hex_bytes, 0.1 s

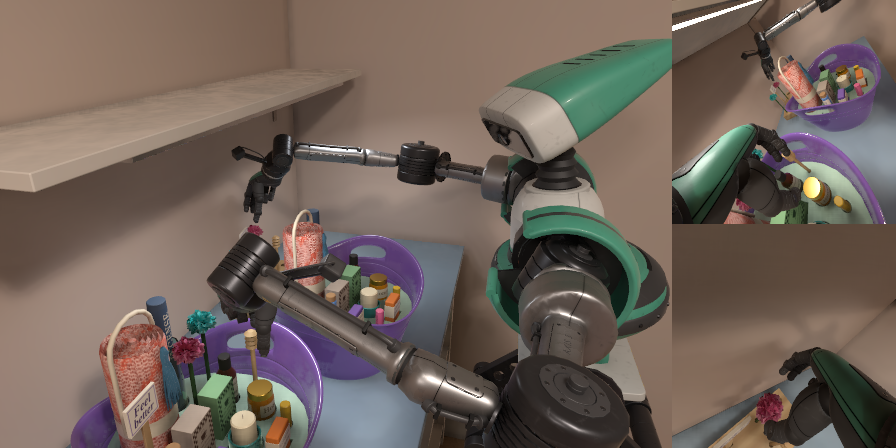R -232 461 1253, -25 97 -9, -36 0 93, 64, tips 14 7 124, 24 86 126, 6 86 125, -10 40 66, -21 39 60. L -117 415 619, -3 98 18, 20 18 -96, 43, tips 15 -18 124, 24 -76 125, 6 -76 125, -10 -40 66, -21 -39 60. Base. Camera 684, -1 37 93, 100 2 0

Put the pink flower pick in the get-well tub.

80080080080080080054A8008008008008008008008008008008008008008008008008008008008008008CD800800800800800800800800800800800800800800800800800800
